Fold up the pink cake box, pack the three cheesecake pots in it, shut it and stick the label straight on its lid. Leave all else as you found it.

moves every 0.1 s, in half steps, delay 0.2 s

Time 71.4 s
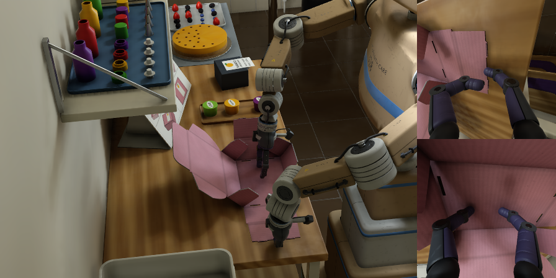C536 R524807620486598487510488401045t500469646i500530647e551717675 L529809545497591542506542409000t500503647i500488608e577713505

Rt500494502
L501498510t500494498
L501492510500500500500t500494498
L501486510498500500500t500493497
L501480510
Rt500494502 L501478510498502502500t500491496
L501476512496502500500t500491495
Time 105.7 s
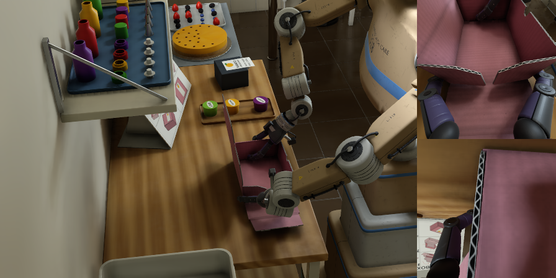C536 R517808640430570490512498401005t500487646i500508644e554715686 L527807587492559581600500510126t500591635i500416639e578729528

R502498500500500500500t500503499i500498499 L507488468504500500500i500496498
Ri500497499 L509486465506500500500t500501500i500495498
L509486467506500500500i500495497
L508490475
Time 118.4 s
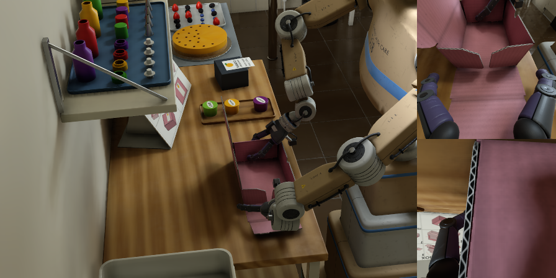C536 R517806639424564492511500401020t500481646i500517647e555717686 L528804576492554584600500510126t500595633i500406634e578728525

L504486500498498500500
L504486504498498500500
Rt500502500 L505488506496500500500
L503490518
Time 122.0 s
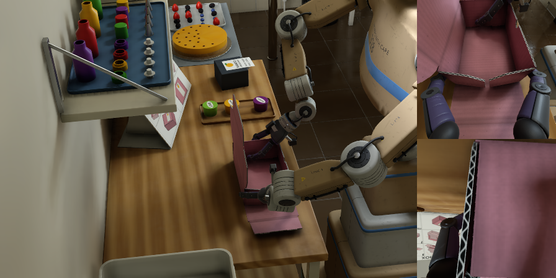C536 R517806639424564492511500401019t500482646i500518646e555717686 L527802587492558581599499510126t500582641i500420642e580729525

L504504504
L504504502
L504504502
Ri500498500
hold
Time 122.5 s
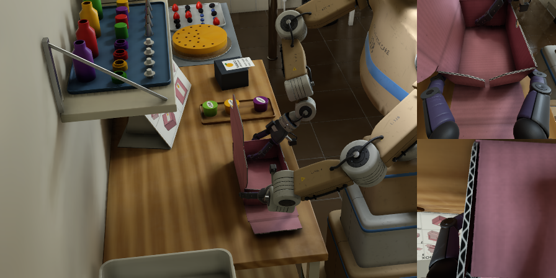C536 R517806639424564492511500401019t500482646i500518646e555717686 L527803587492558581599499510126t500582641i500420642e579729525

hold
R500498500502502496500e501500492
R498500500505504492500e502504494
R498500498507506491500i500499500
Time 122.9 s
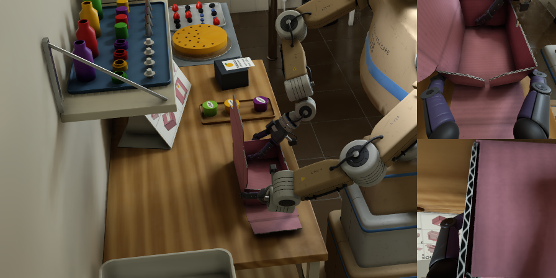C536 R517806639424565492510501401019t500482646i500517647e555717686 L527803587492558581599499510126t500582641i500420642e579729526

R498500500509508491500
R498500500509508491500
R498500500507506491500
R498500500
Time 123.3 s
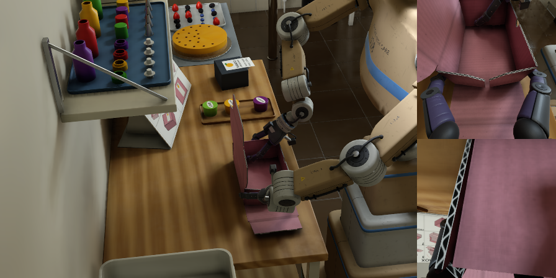C536 R516806639429570500506506400019t500482646i500517647e556719685 L527803587492558581599499510126t500582641i500420642e579729526

R500500500502502498500
hold
hold
Rt500506498i500492497
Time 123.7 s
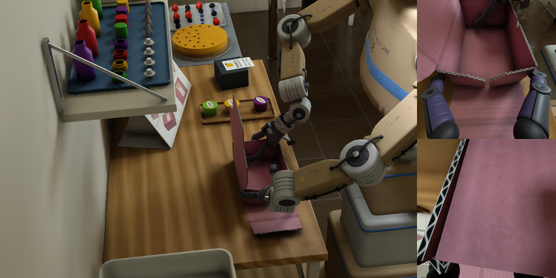C536 R516807639431573503504508400019t500482646i500517647e557721684 L527803587492558581599499510126t500582641i500420642e579729526

R502498502t500516493i500476489
Rt500526487i500464479
Rt500528484i500467479
Rt500528485i500474484
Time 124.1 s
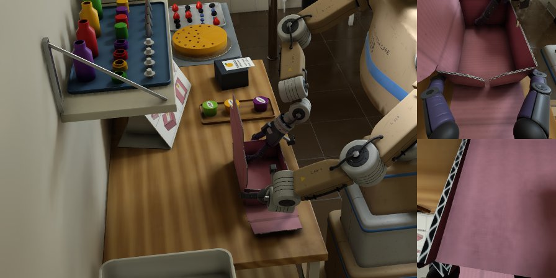C536 R515807640431573504504508400005t500485645i500506643e557721684 L527803587492558581599499510126t500582641i500420642e579729526

hold
R504496498
R502496498
R502496500 Lt500489505i500511505
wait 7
R502496500496496504500t500522488i500479489
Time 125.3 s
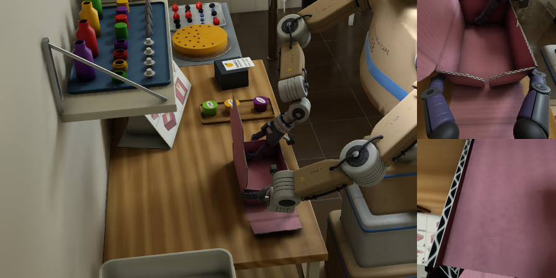C536 R515807640431573503504508400002t500487644i500506643e557721684 L527803587492558581599499510126t500581641i500419641e579729526

R504498500491492507500t500519490i500483492
R504500500489492509500t500517492i500486494
R504500502491492509500t500515493i500488496
R504502502493494509500t500514493i500490496 Lt500489505i500514506
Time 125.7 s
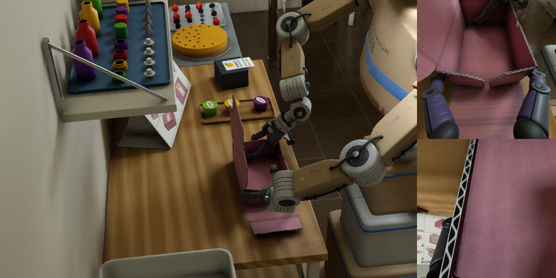C536 R515807640429570498507505400003t500487644i500507643e556720686 L527803587492558581599499510126t500581641i500419641e579729526

R504504500495498510500t500513494i500490496
R504506500497500512500i500491496
R504510500497500512500t500512495i500492497
R504512500
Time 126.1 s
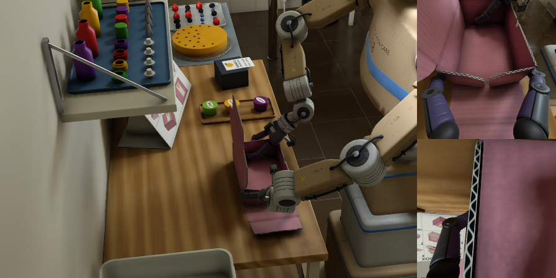C536 R515807640424564493510501400004t500487644i500507644e555718686 L528803587492558581599499510126t500581642i500419642e579729526

R504516500499498508500t500511496i500488494
R504520500
R504522502
R504522502i500489495
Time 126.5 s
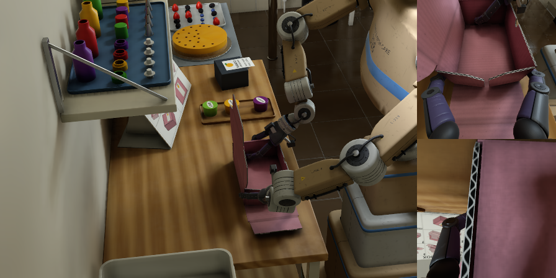C536 R515807640423564494510501400004t500486645i500507644e555718685 L528803587492558581599499510126t500581642i500418641e579729526

Rt500511495
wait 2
Lt500495502i500507503
Lt500499500i500500501
Lt500501500i500499500
Lt500499500i500501500
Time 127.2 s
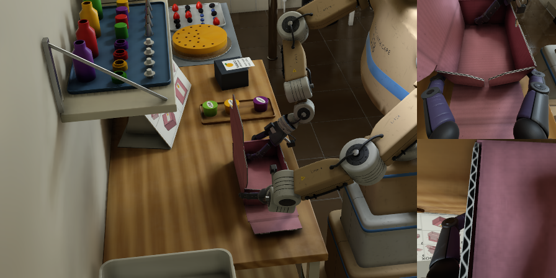C536 R515807640424564493510501400004t500486645i500506643e555718685 L528803587492558581599499510126t500581642i500418641e579729526

Lt500499501
hold
Li500502501
hold
Lt500496502i500508504
L498498502t500495502
hold
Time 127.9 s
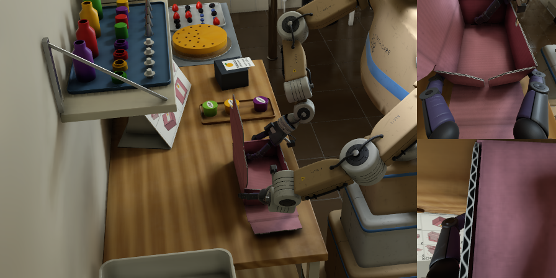C536 R515807640424564493510501400004t500486645i500506643e555718685 L528803587492559581599499510126t500582641i500416640e579729526

Lt500496502i500504502
Lt500497502i500503501
Li500502501
Rt500510496i500492496 Lt500498501i500500501
Rt500508497i500494498 Li500499500
Rt500507498i500496499 Lt500498501
Rt500506498i500498499
Rt500505499i500499500 Li500500499
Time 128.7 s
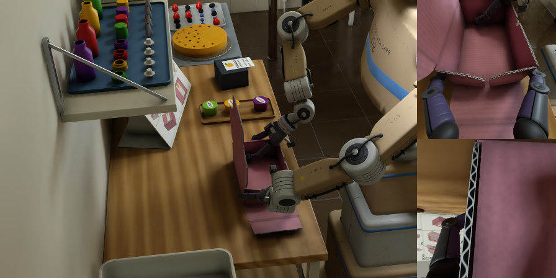C536 R515807640424564493510501401005t500485645i500507643e555718685 L527803587492559581599499510126t500583641i500416641e578729527

Lt500499501
Rt500505499i500499500
Rt500504498 Lt500497501i500502501
Ri500499500 Lt500495502i500505503
Rt500506498i500498499 Lt500500499i500500501
R504514504499500508500t500509497i500494497
R504508504500500504500i500493497 Li500499500
R502502504500500504500t500510497i500492497 L502498502
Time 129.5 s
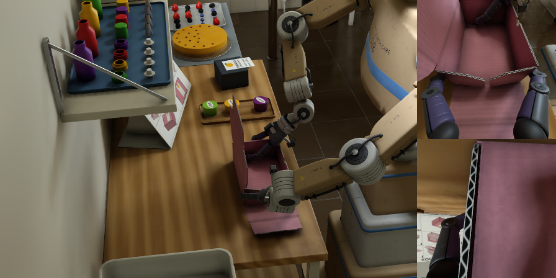C536 R516808640425565493510501401006t500485645i500507644e555718686 L527803587492559581599499510126t500584640i500417641e578729527

R502496504500500502500
R502496504500500500500 Lt500499501
R502498504i500490496
R502500504497498508500t500505498i500494498
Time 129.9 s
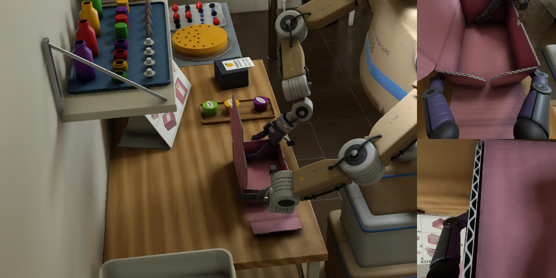C536 R515807640426568494510501400005t500487645i500508644e555718687 L527804587492559581599499510126t500585639i500416641e579729527

R502502502497498512500t500504498i500495498 Lt500498501
R504504502499500510500t500505498i500494498
R504508504499500510500t500507498i500492497 Lt500498501
R502512504t500508497i500491496 Li500503501
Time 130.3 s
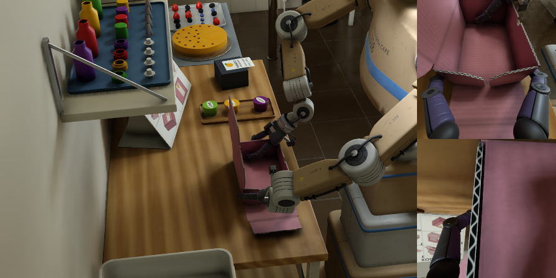C536 R515807640424565493510501401005t500486646i500508644e555718686 L527804587492559581599499510126t500585640i500415640e579729526

R504514504499500508500i500489496
R504516504t500509496i500491496 Lt500498502
R504520504 Li500503502
hold
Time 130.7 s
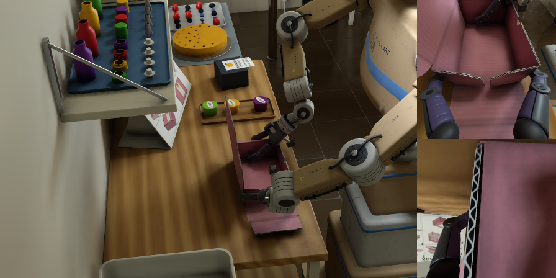C536 R515808640424565493510501400005t500487645i500508645e555718686 L527804587492559581599499510126t500585640i500415640e579729527

Lt500497502i500503502
Li500504502
Lt500497501
hold
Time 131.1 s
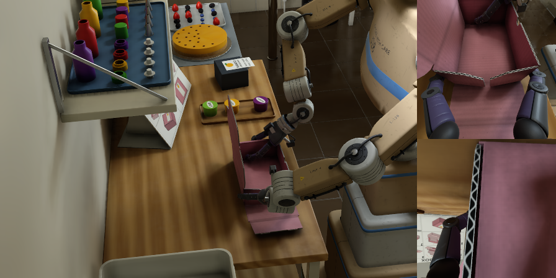C536 R515808640425565493510501400004t500487645i500508644e555718686 L527803587492559581599499510126t500585641i500416641e578729527

hold
Lt500497501
R502498502500500500500
hold
Lt500497502
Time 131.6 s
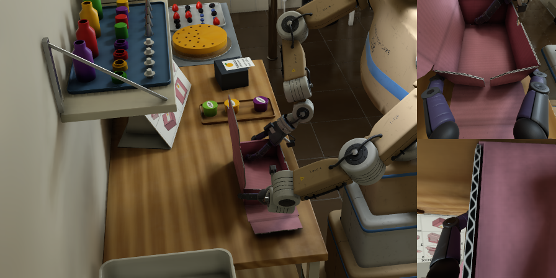C536 R515808640425565493510501400004t500487645i500508644e555718686 L527804587492559581599499510126t500585640i500416641e578729527

hold
hold
R506512502497500510500 Li500504502
R508520503497500516500 L504496502t500496501
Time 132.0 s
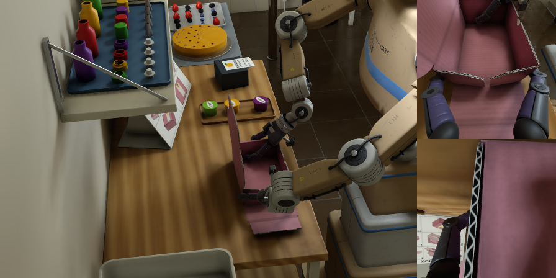C536 R515808640425566493510501400005t500487645i500508644e555718687 L527804587492559581599499510126t500584640i500416641e579729526

R510522505
R510522505499498512500 Lt500497501
hold
hold
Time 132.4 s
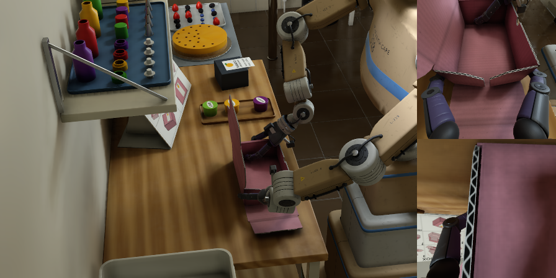C536 R515808640424564493509500400004t500487645i500508644e555719686 L527804587492559581599499510126t500583640i500416641e579729527

R510516505t500506498i500493497 Lt500504497i500497497
R510510503t500502499i500498499 Lt500507495i500494495
R510506503t500499500i500501500 L504496500t500507494i500493494
R508500503497498512500t500497500i500503500 L504494500t500505497i500494496
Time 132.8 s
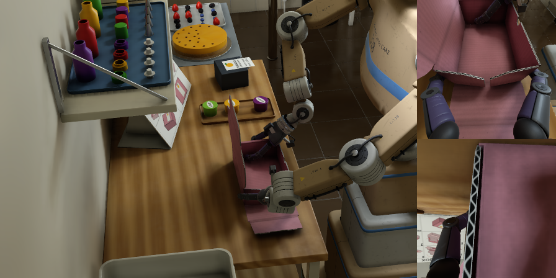C536 R515808640424565493510500401005t500487645i500508644e555718686 L527804587492559581599499511126t500586639i500416640e579729527

R508496501497498512500t500495500i500505500 Lt500502499
R508494501t500482500i500519501
R508494503500498506500t500472501i500530502 L506496500
R506492502t500472501i500532502 L506494499
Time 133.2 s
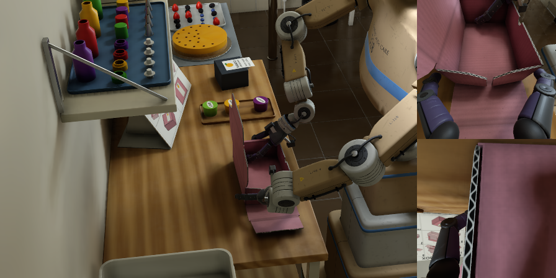C536 R516807640423563492511500401014t500482645i500512645e555718686 L527803586492559581599499510126t500592634i500409635e579729526

R502490502500500502500t500483500 L505486486
R504490500498500496500i500512500 L506478472
R506488499497498486500 L509472461
R506486495498496476500 L510466451
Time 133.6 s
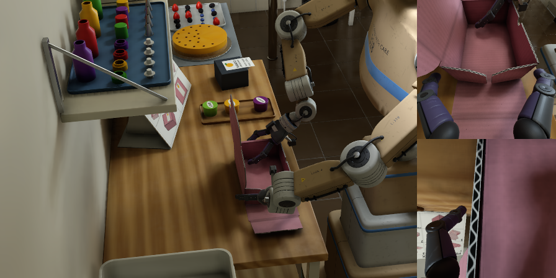C536 R516806640423563491512500401076t500453646i500545647e555718687 L527802584492559581599499510126t500592635i500409635e579729524

R509484493499494468500 L511460437
R509484493499494466500e491474517 L512458427
R507490491503498464500e492478495 L512456423
R507496489509502463500e494486473 L512458425
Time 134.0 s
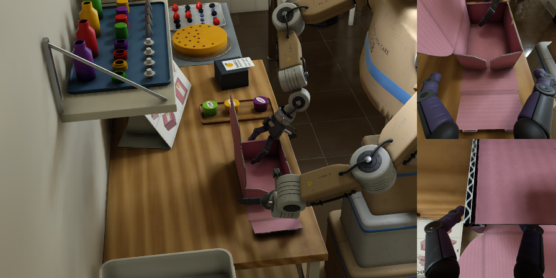C536 R518804638437576488514496401079t500452646i500548647e553714692 L528795571492559580599500511126t500592635i500409635e583726515

R507500489511504463500e497490460 L511466441
R507502491511504465500 L507476462
R507502491513504465500 L505486484
R509502491513504467500
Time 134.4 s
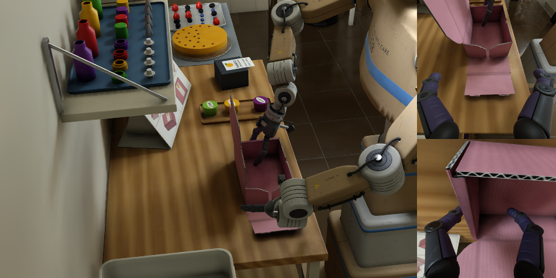C536 R520804636459591493512498401079t500452646i500548647e552711689 L530787556492559581599500511126t500592635i500409635e585719507

R511510491508502477500
R510518495503500486500
R506522500
R504520500
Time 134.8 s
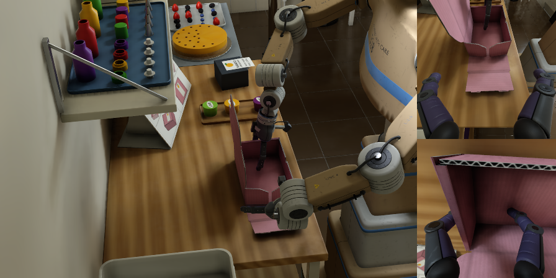C536 R522807633479598501511503401079t500452646i500548647e553710677 L530787554492559581599499510126t500592635i500409635e584718506

R502518504
Ri500503501
hold
Ri500504502
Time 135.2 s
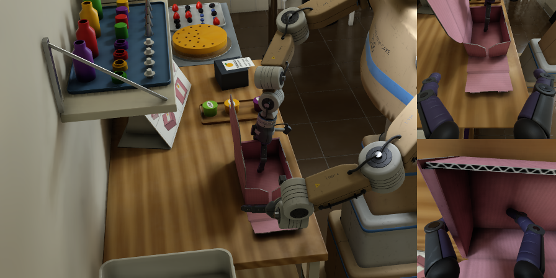C536 R522808633481598499511501401078t500451646i500546645e554712676 L530786555492559581599499510126t500592635i500409635e584717507

Ri500505503
Lt500497502i500503502
Lt500492506i500508506
Ri500506503 Lt500487509i500513509
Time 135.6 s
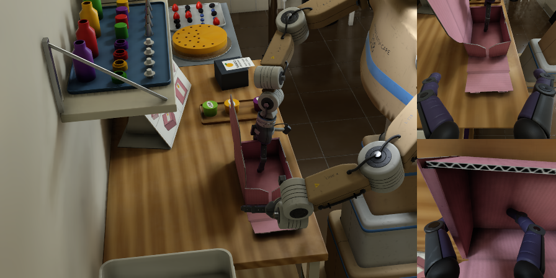C536 R522808633481598498511500401078t500451646i500546645e554712677 L530787555492559581599499510126t500592635i500409635e584717507

Ri500507503 Lt500486509i500514509
Li500511507
Ri500508503
hold
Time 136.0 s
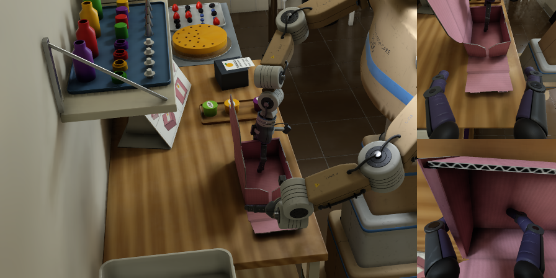C536 R522808633481598498511500401078t500451646i500546646e554712677 L530787555492559581599499510126t500578644i500422644e584717507

Ri500509502
L502498502500502502500t500494500i500507500
Ri500510501 L502502498497510514500t500488500i500512500
Ri500511501 L504506494494520530500t500488500i500511500
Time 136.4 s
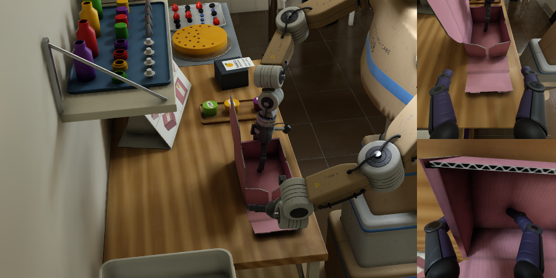C536 R522808633481598497512499401078t500451646i500546647e554712677 L530787555492559581599500510126t500574646i500426647e584717507

L505510490488532545500t500490500i500510500
Ri500511501 L507516489485540555500t500493500i500511500
L505516488487542559500t500495500i500511500
Ri500512501 L505516486487544561500t500495500i500510500
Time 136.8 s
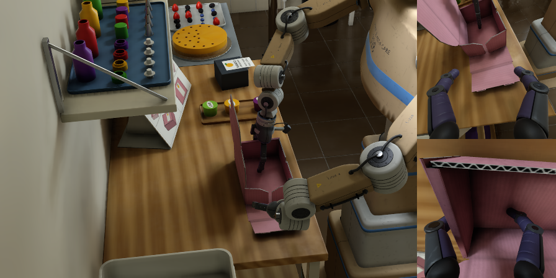C536 R522808633481598497512500401078t500451646i500546647e554712677 L531789553492561578596525491103t500560646i500440647e585717506

L505516486485544561500t500494500i500511500
L505516486485542561500t500493500i500511500
Ri500513501 L507516487487542561500t500492500i500511500
L507518487485544561500t500492500i500511500
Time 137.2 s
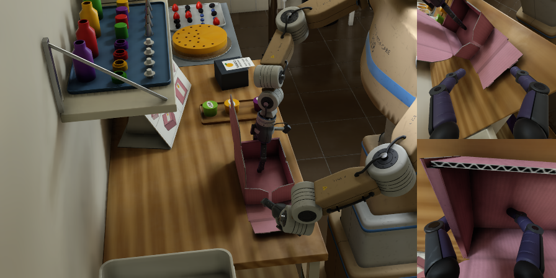C536 R522808633481598497512500401078t500451646i500546646e554712677 L532793550488565575566562457082t500553646i500454647e588716502

L507518487485542559500t500492500i500511500
Ri500514501 L505518490487540557500t500493500i500505500
L504520500490532545500t500492500i500504500
L501522516491522531500t500500499i500503499
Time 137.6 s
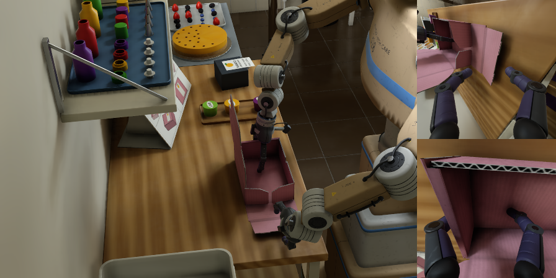C536 R522808633481598497512500401079t500452646i500547647e554712677 L533798546482566573516575436060t500543646i500466647e591716499

Ri500515500 L499518538495512518500t500493499i500515497
L498512554t500495500i500501500
L495504560
L495494556i500497500
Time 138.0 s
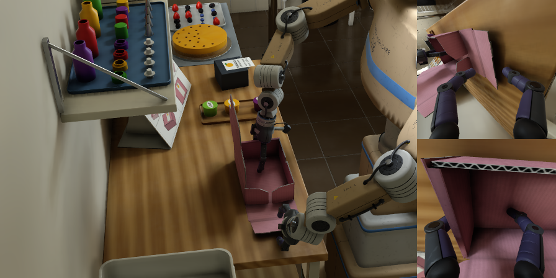C536 R522808633481598497512500401079t500452646i500547646e554712677 L533803552480565573491573432045t500536646i500475646e592719500

Ri500515500 L498478550t500497500i500497500e494494500
L499462542
L497442538
L497430542t500497500
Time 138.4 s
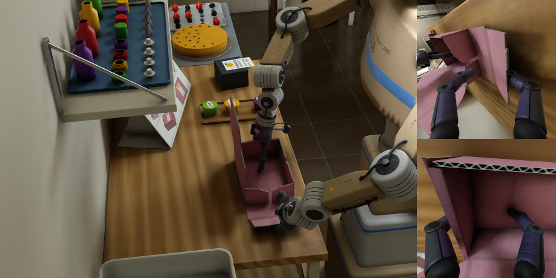C536 R522808633481598497512500401079t500452646i500548646e554712677 L532800563480566573491573432046t500533646i500471646e591720502

L496430554
L495440566
Ri500516500 L494454576t500497499
Ri500516501 L493466580
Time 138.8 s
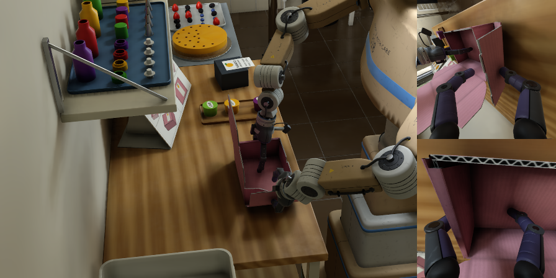C536 R522808633481598498511500401080t500452646i500548646e554712677 L530786573479566572491573432046t500532646i500470646e590715499

L495480566t500497499
L496488544
L501488510
Ri500516500 L504486476t500499500
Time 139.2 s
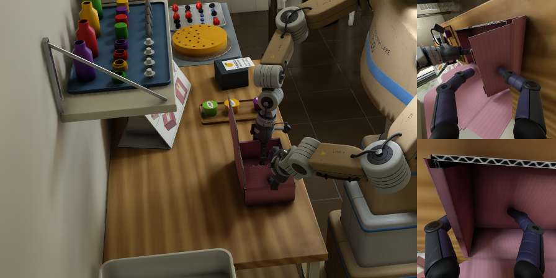C536 R522808633481598497512500401080t500452646i500548647e554712677 L529781588480566573491573432044t500530646i500470646e585715504

L505484444
L506484422e527472462
L507492410t500500501e531472462
L504500402t500501500e533476467
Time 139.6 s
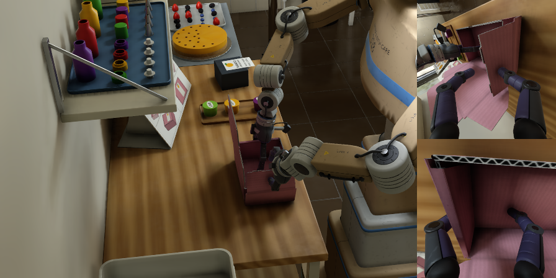C536 R522808633481598497512499401080t500452646i500548647e554712678 L529778581479566573491573432044t500530646i500470646e587714501

L504506398500500502500
L504510400t500501500
Ri500516499 L503524412
L502542424502500502500
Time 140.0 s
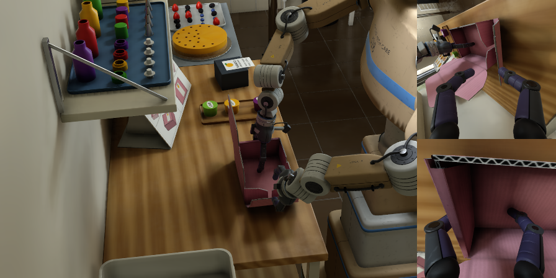C536 R522808633481598497512500401080t500452646i500548647e554712678 L530778559478565573491573432044t500531646i500470646e594708493

L501564458504502502500
L501574490504502502500
L500564504502500502500
L501542506
